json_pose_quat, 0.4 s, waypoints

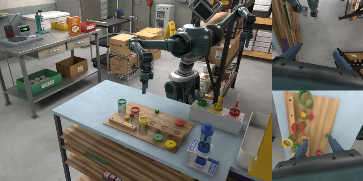R 100 -611 210, -1 0 -100, -57 82 0, 68. L 304 246 351, 0 0 -100, -1 100 0, 110. Base. Camera 963 -1516 861, -64 61 -47, 69 73 1
{"right": {"position": [0.100, -0.611, 0.210], "rotation": [0.005, 0.296, -0.955, 0.001], "gripper": 0.068}, "left": {"position": [0.304, 0.246, 0.351], "rotation": [0.001, -0.005, 1.000, -0.001], "gripper": 0.110}, "base": [0.000, 0.000, 0.000]}

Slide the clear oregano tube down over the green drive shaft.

{"right": {"position": [-0.013, -0.707, 0.150], "rotation": [0.002, 0.483, -0.876, 0.001]}}
